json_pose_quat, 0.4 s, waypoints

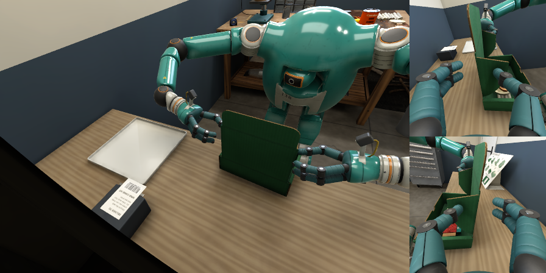R 564 -185 180, 20 96 -21, 97 -17 18, 53, tips 0 -36 145, 12 35 147, -12 35 146. L 582 56 178, 4 -97 -22, -98 0 -19, 55, tips 0 37 145, 12 -35 147, -12 -35 147. Base. Camera 968 17 576, -63 -39 -67, -46 88 -8
{"right": {"position": [0.564, -0.185, 0.180], "rotation": [0.347, -0.556, -0.545, -0.523], "gripper": 0.053, "thumb": [0.000, -0.036, 0.145], "index": [0.012, 0.035, 0.147], "middle": [-0.012, 0.035, 0.146]}, "left": {"position": [0.582, 0.056, 0.178], "rotation": [0.385, 0.508, -0.595, 0.490], "gripper": 0.055, "thumb": [0.000, 0.037, 0.145], "index": [0.012, -0.035, 0.147], "middle": [-0.012, -0.035, 0.147]}, "base": [0.000, 0.000, 0.000]}

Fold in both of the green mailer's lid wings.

{"right": {"position": [0.563, -0.182, 0.179], "rotation": [0.350, -0.554, -0.551, -0.517], "gripper": 0.049, "thumb": [0.000, -0.032, 0.145], "index": [0.012, 0.030, 0.147], "middle": [-0.012, 0.030, 0.146]}, "left": {"position": [0.581, 0.052, 0.177], "rotation": [0.387, 0.506, -0.602, 0.482], "gripper": 0.050, "thumb": [0.000, 0.032, 0.145], "index": [0.012, -0.030, 0.147], "middle": [-0.012, -0.030, 0.147]}}
